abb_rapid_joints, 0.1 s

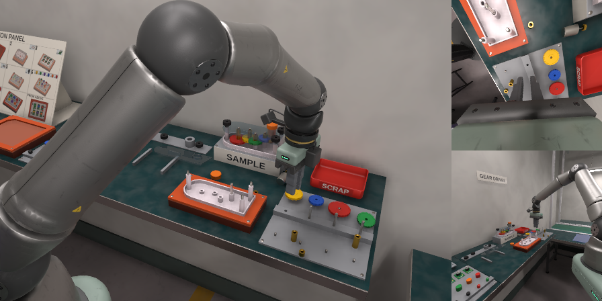R joints 93 39 39 93 -28 58 -87, 265 -506 98, 0 0 -100, 66 -75 0, 15. Torso joints 516. Base. Camera -342 -247 601, 83 -14 -54, -16 -99 0
MoveAbsJ [92.8,39.4,38.6,92.8,-27.7,57.9,-87.2], vmax, fine, tool0;
g_MoveTo 14.6;
Set_torso [516.3];
Set_base [0.0,0.0,0.0];

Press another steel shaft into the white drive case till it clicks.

MoveAbsJ [93.7,43.8,37.6,87.5,-29.4,59.0,-88.9], vmax, fine, tool0;
Set_base [0.1,0.1,0.0];
